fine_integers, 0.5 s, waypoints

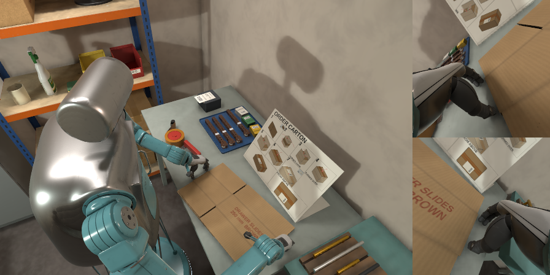R 548 -260 796, 1 0 -100, 96 28 1, 55, tips 15 12 124, 21 82 125, 4 82 125. L 366 199 794, 1 0 -100, -90 -43 -1, 66, tips 14 -6 124, 21 -87 126, 4 -87 125. Base. Camera 192 -570 1795, 19 69 -70, 96 -29 -2
54782,-25998,79595,18816,25119,66,5495,1465,1162,12401,2109,8152,12508,414,8162,12480,36646,19933,79412,-26489,16805,-123,6589,1402,-609,12427,2109,-8684,12571,409,-8712,12504,0,0,0

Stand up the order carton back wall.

54322,-25301,79975,18926,25035,67,5515,1474,1129,12403,2106,8172,12509,413,8170,12484,36969,18993,79417,-26464,16773,-84,6483,1714,-735,12420,2109,-8685,12471,413,-8709,12529,-5,-3,-1
